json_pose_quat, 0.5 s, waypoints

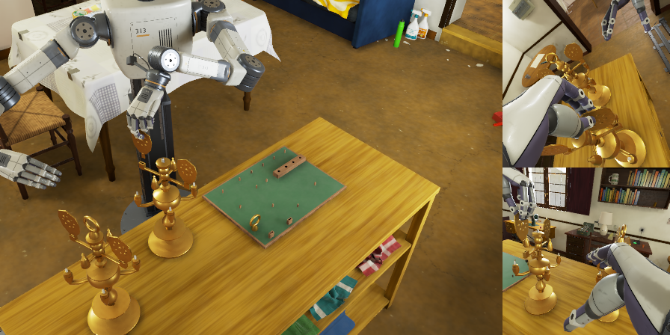R 550 -426 1178, 2 69 -72, 79 44 44, 96, tips 15 -12 123, 21 106 124, 4 106 125, -13 107 122, -28 104 102. L 544 -151 1249, 5 -5 -100, -65 76 -7, 0, tips 15 -41 124, 24 -55 125, 6 -54 126, -10 -43 56, -22 -42 51. Base. Camera 1721 -324 2156, -68 31 -66, 38 93 4
{"right": {"position": [0.550, -0.426, 1.178], "rotation": [0.155, -0.409, -0.834, -0.337], "gripper": 0.096, "thumb": [0.015, -0.012, 0.123], "index": [0.021, 0.106, 0.124], "middle": [0.004, 0.106, 0.125], "ring": [-0.013, 0.107, 0.122], "little": [-0.028, 0.104, 0.102]}, "left": {"position": [0.544, -0.151, 1.249], "rotation": [0.013, -0.345, 0.938, -0.033], "gripper": 0.000, "thumb": [0.015, -0.041, 0.124], "index": [0.024, -0.055, 0.125], "middle": [0.006, -0.054, 0.126], "ring": [-0.010, -0.043, 0.056], "little": [-0.022, -0.042, 0.051]}, "base": [0.000, 0.000, 0.000]}

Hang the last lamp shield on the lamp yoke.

{"right": {"position": [0.550, -0.425, 1.178]}, "left": {"position": [0.545, -0.159, 1.236], "rotation": [0.010, -0.337, 0.941, -0.037], "thumb": [0.017, -0.053, 0.120], "index": [0.023, -0.049, 0.123], "middle": [0.006, -0.048, 0.122]}}
